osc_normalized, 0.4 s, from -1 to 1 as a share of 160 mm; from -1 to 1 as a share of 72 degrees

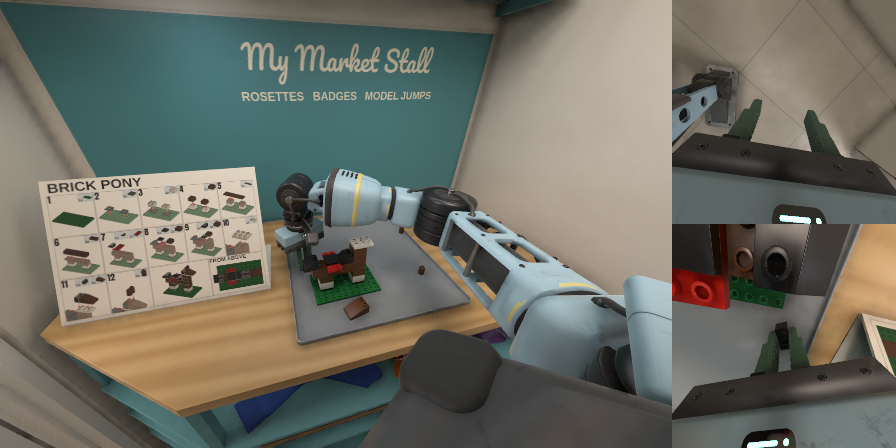R 583 -329 882, 0 -1 -100, 8 100 -1, 14. L -33 293 260, -32 0 -95, 1 100 0, 60. Base. Head -45 31. Camera 194 -64 1286, 61 -61 -52, -71 -71 0

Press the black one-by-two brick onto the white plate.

[-0.105, -0.046, 0.440, 0.000, -0.001, -0.042, 1.00, 0.000, 0.000, 0.000, 0.000, 0.000, 0.000, -0.10, 0.000, 0.000, 0.000, 0.000, 0.000]
